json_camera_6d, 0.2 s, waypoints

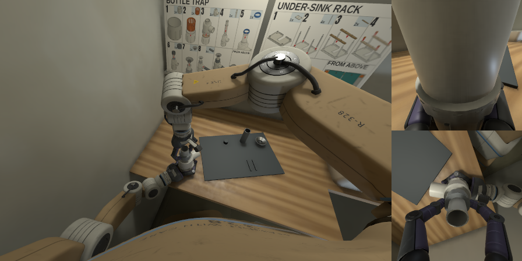R -45 96 553, 0 63 77, -74 52 -43, 41, tips 0 -28 145, 0 29 146. L -9 150 668, 79 -42 44, 61 62 -50, 1, tips 0 14 140, 0 -4 140. Base. Camera 639, 0 -63 -77
{"right": {"position": [-0.045, 0.096, 0.553], "rotation": [0.674, 0.571, -0.468, -0.738, 0.522, -0.427], "gripper": 0.041, "thumb": [0.000, -0.028, 0.145], "index": [0.000, 0.029, 0.146]}, "left": {"position": [-0.009, 0.150, 0.668], "rotation": [0.058, -0.663, -0.747, 0.607, 0.617, -0.500], "gripper": 0.001, "thumb": [0.000, 0.014, 0.140], "index": [0.000, -0.004, 0.140]}, "base": [0.000, 0.000, 0.000]}

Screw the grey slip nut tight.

{"right": {"position": [-0.045, 0.097, 0.553], "rotation": [0.437, 0.695, -0.571, -0.900, 0.338, -0.277], "gripper": 0.026, "thumb": [0.000, 0.003, 0.132], "index": [0.000, -0.017, 0.123]}, "left": {"position": [-0.009, 0.150, 0.668], "rotation": [0.055, -0.665, -0.745, 0.605, 0.616, -0.505], "gripper": 0.000, "thumb": [0.000, -0.006, 0.129], "index": [0.000, 0.010, 0.135]}, "base": [0.000, 0.000, 0.000]}
